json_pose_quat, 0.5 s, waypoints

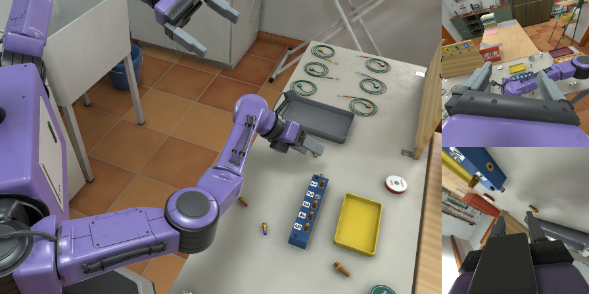R 727 -11 63, 78 -20 -60, -26 76 -59, 47. L 493 61 392, 61 -72 -32, -79 -52 -32, 94. Camera 291 -603 786, 21 66 -72, 96 -29 1
{"right": {"position": [0.727, -0.011, 0.063], "rotation": [0.384, -0.254, 0.857, -0.233], "gripper": 0.047}, "left": {"position": [0.493, 0.061, 0.392], "rotation": [0.152, 0.667, -0.463, 0.563], "gripper": 0.094}}

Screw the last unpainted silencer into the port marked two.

{"right": {"position": [0.743, 0.017, 0.043], "rotation": [0.478, 0.027, 0.877, -0.045]}}
